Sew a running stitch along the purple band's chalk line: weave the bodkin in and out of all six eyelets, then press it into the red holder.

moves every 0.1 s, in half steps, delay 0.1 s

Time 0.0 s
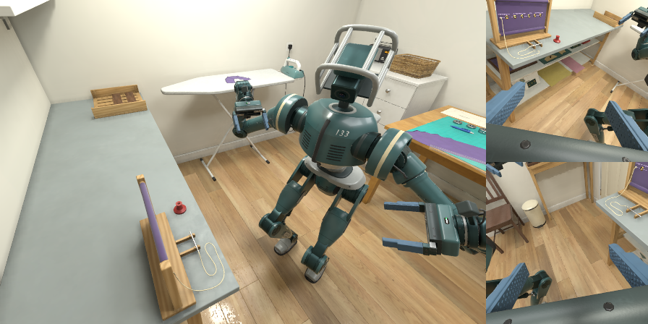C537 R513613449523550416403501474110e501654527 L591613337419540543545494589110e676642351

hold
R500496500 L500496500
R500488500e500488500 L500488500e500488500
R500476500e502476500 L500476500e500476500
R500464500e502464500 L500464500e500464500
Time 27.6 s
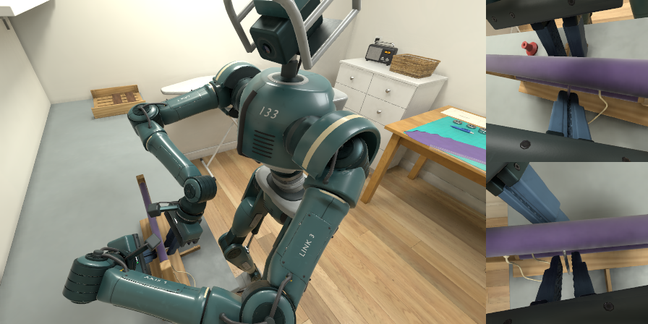C537 R454643334457588482442488581014e429580400 L445640328513576564540555427003e513605283

hold
R500500500500500500486
hold
hold
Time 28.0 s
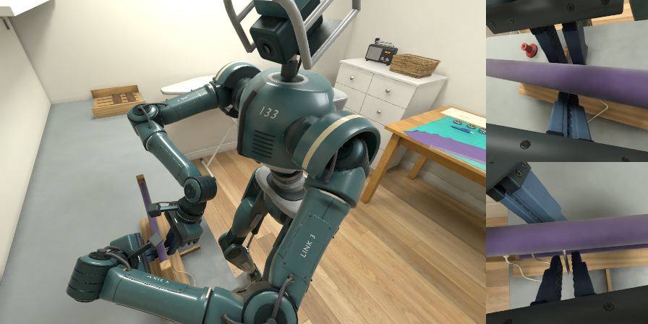C537 R454643334457588482442488581014e429580400 L446641328513575564540555427003e513605283

hold
hold
hold
L500500500500500500515
hold
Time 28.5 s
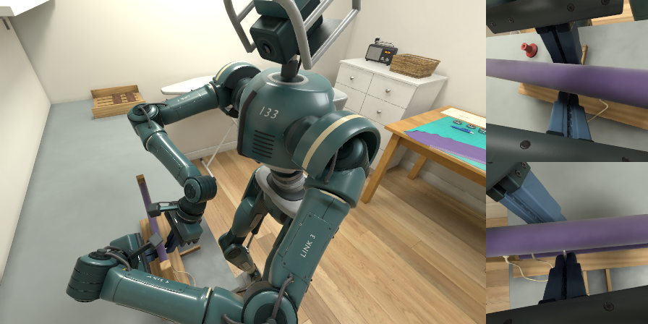C537 R454643334457588482442488581002e429580400 L446640328513575564540555427003e513605283

hold
hold
R504500504 L500498496
R508500508504498498500 L498492492
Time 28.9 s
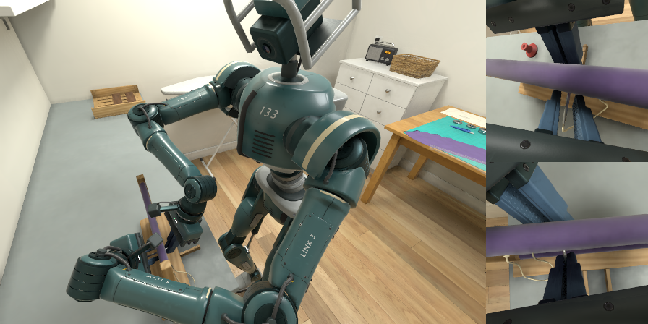C537 R454643334457588482442488581002e429580400 L446640328513575564540555427018e513605283

R518500520508492492500 L496480486500498498500
R531498531514488486500 L494468482500494496500
R537492543518484482500 L492460484500488494509
R541484551520480480500 L490454492500482490500
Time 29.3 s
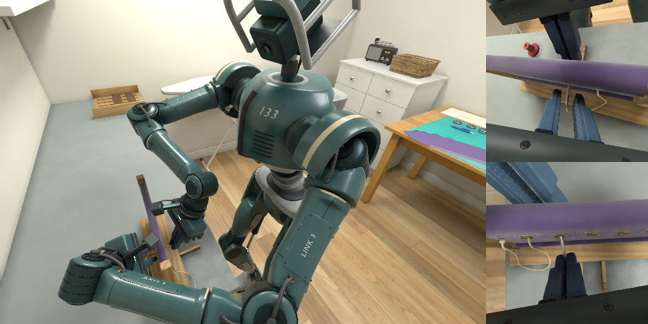C537 R458643338462591485437487577002e428580401 L445637326513575565542555428018e512603282

R529476554518476482500 L488456504500476486500
R511468552514472484500 L486456512500470482500
R491464544508466490500 L486456518502466480500
R477460536502462494500 L488458520502464480500
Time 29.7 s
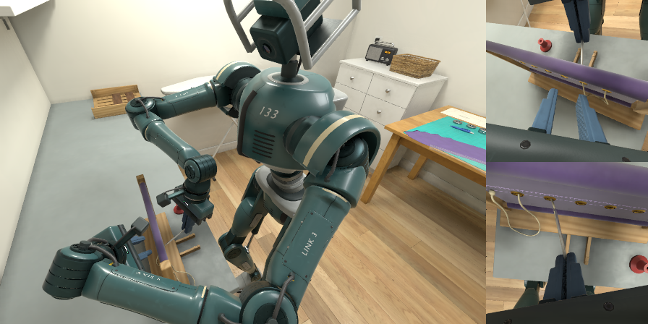C537 R464638349477597491423488563002e425577408 L443627326509574566559549436027e511600281

R469456535500460496500 L488458520502464480500
R465456533500462496500 L486458520502466480500
R465456533500462496500 L486458520502466480500
R465456533498460496500 L486458520500466480500
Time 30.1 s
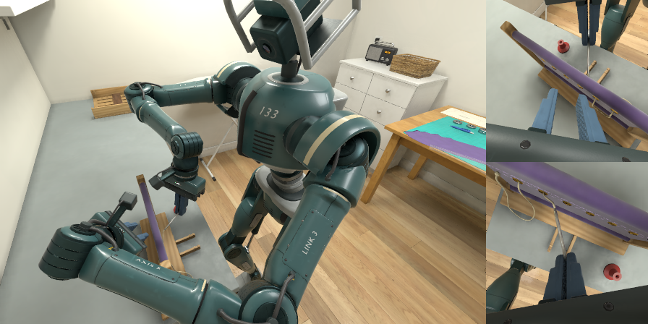C537 R458629356484598486408490538002e419571423 L440618330502573568580539455027e510597280

R465456535498460498500 L488460518500466482500
R467456535498460498500 L490462520502468482500
R465454535500462498500 L494466520502470482500
R465452537500462500500 L496470520502472484500
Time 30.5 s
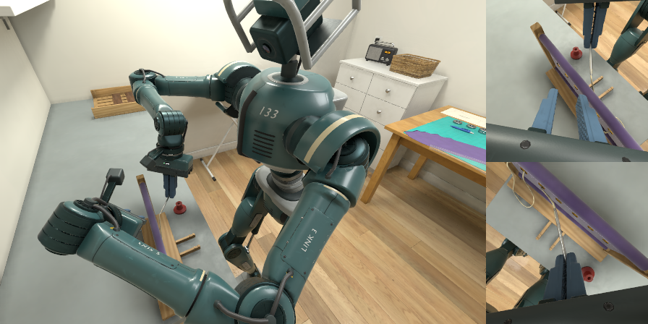C537 R450620364491598481401493510002e418566439 L437610334495573568593527477027e509594280

R465442541502466506500e509468562 L498474522502474486500
R465432545504472512500e511460558 L500476522500476488500
R463420549504476518500 L500476522500478488500
R461410553506480524500 L502476520502478486500
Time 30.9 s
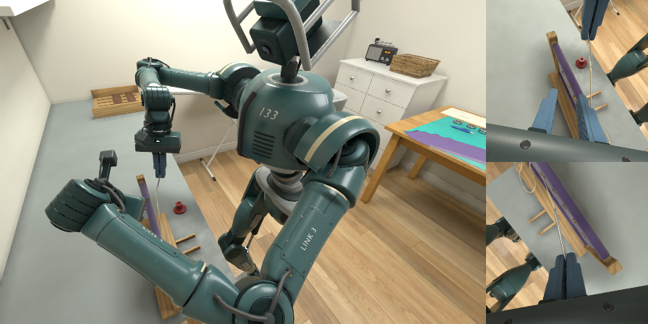C537 R443608372492598480402489486002e420559453 L437604339490574567598517496027e508592279

R461406555506482528500 L502478522502478486500
R463404555506482526500 L502476522502478488500
R463406557504482522500 L500478522500478488500
R463406557502482516500 L500478522500478486500
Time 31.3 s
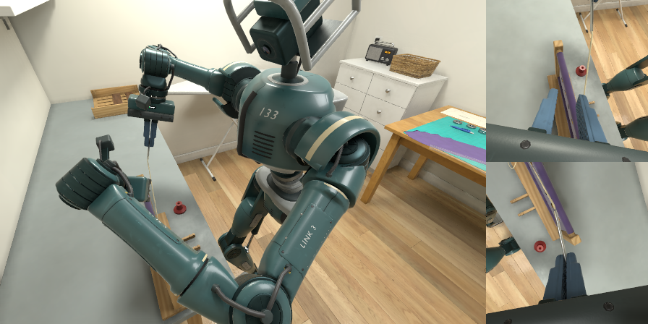C537 R434588383478596481408473471002e424551464 L437599343486574565599508513027e507590279

R465408557502480510500 L500476522500476486500
R465408557502478506500e529484546 L502476522502476488500
R465408557502476504500 L502476520502478488500
R467408557502476502500 L502478520500478488500
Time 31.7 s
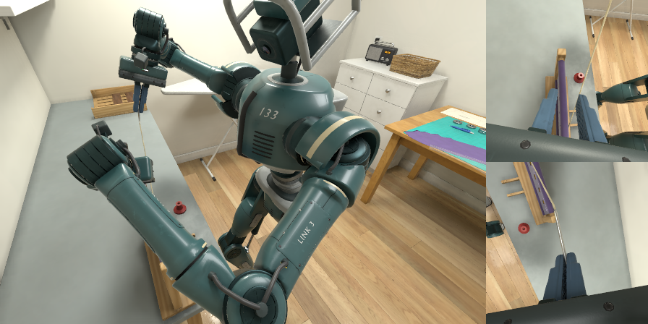C537 R427568395473594479416466457002e430548475 L437594348482576562595498530027e505586279

R467410555502476502500e522478524 L500478520500478486500
R467412555502476504500e526470524 L502478522502476486500
R471422549502480504500e526468520 L502476522502476486500
R479440538500484502500e520474512 L502476522500478488500
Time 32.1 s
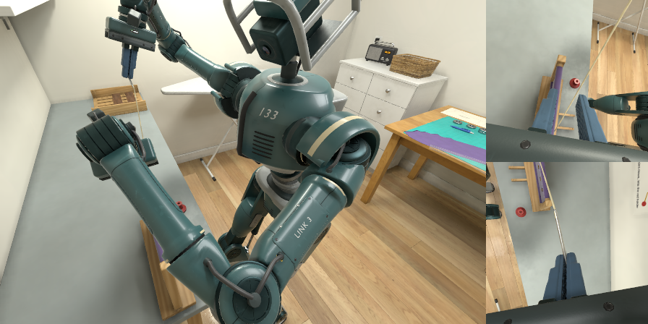C537 R419549407475594475426465443002e435543480 L437589352479578559588489545027e502582280

R484460522500490502500e514482508 L500482516500484490500
R492482510 L500492508500492496500
L500498500
hold
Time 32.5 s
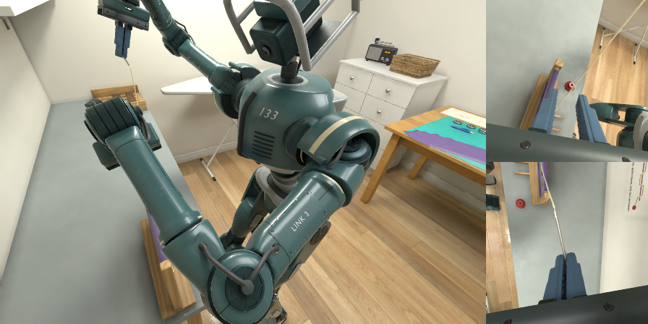C537 R416540413476593473431464437002e438539482 L437585356477579557581484556027e500579282

hold
R502508494498498500500 L500490510502490494500
R504518486494494498500 L502482518502480488500
R509540470488490496500 L502476522500478488500
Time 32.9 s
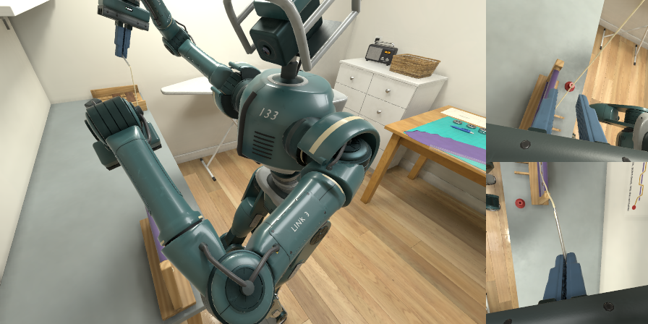C537 R416540412476593473431464437002e438540482 L437584356477579556579482558027e499578282

R515560454482486492500 L502478522500478488500
R519576442478484490500 L502478520500478486500
R523588434474482490500 L502478520500476486500
R523592432472480490500 L502476522502476488500
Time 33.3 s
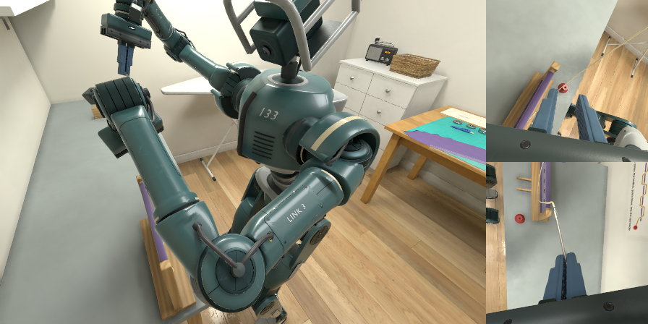C537 R419552403484590460435460435002e438547485 L438579361475581552567475570027e496573284

R525590432472480490500 L502478522502478488500
R525590430472480488500 L502482522500480488500
R523588432474482490500e502530510 L498490522500482488500e482488520
R521580440476484490500 L494506524500486492500
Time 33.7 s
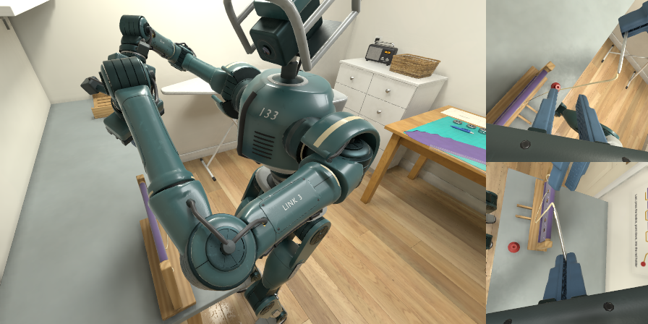C537 R425571389497581442441451435002e438556489 L438575365474584548552470580027e493567287

R517566452480486492500 L492522524502490496500
R511544468486490496500 L490530524
R508524480492494498500 L490532520
R504510492 L492524514500500500500
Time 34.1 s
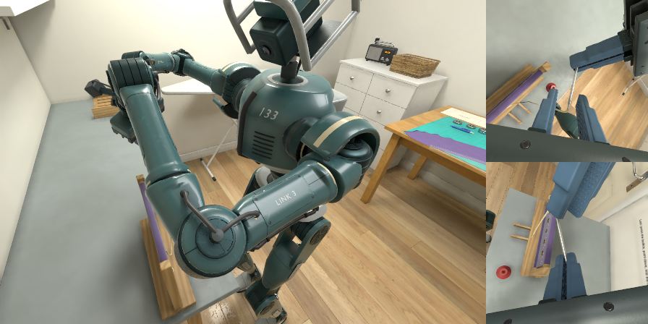C537 R428585378508572431445445437002e437561489 L437578370474584547544467584027e490568291

L496514508
hold
L500502500
hold
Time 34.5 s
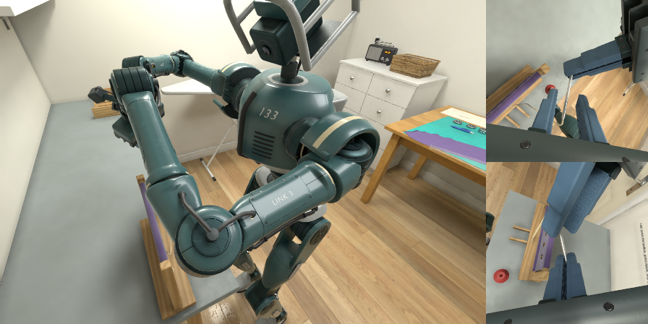C537 R429586377509571430445445437002e437561489 L436582372474584547544467584027e489570292

hold
hold
L498504502500500500489
L498508504500502502500
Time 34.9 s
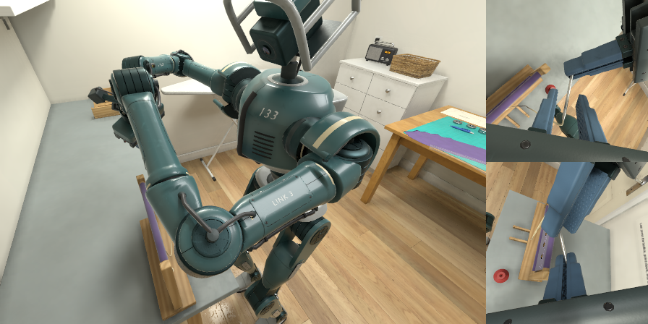C537 R429586377509571430445445437002e437561489 L436582372474584547544467584027e489570292

L498510506
L498508504500502502500
hold
L500502502
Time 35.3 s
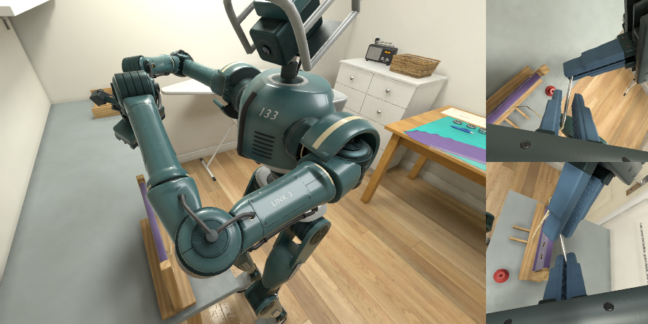C537 R429586377509571430445445437002e437561489 L435584373473584547545468583016e489571292

L500502500500500500485
hold
hold
hold
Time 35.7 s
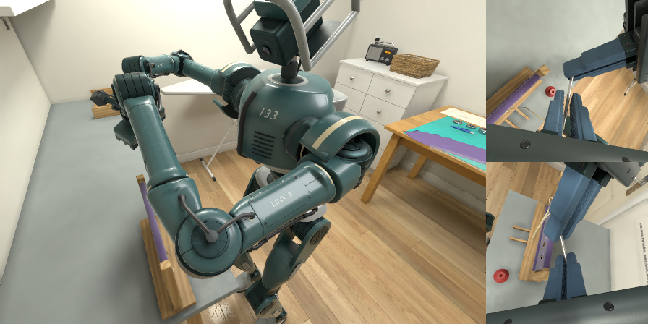C537 R429586377509571430445445437002e437561489 L435584373473584547546468583006e489571292

R500500500500500500515
L500500500
hold
hold
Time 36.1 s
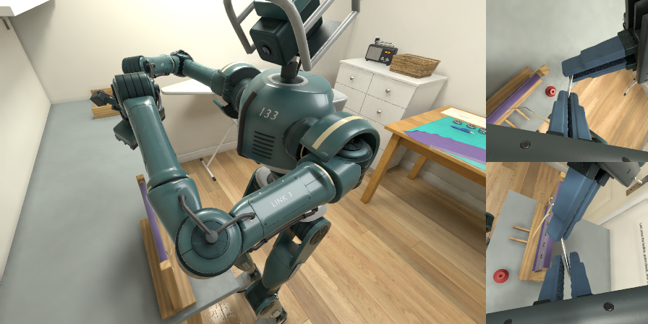C537 R429586377509571430445445437014e437561489 L435584373473584547546468583003e489571292

hold
R498496504
R494494510 L502502498498498500500
R490488518500498500500 L506510494498494500500
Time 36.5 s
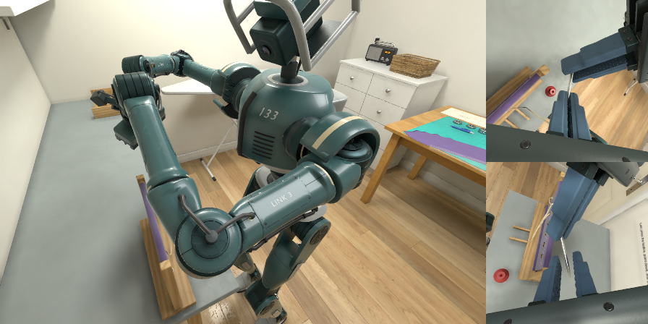C537 R429586378509571430445445437017e437561489 L435584373473584547545468583003e489571292

R486486520500496500500 L512522488496488500500
R486494506500490500500 L524538482494478500500
R488510484502482500500 L532550473492470500500
R493528450504474500500 L537560467490466500500
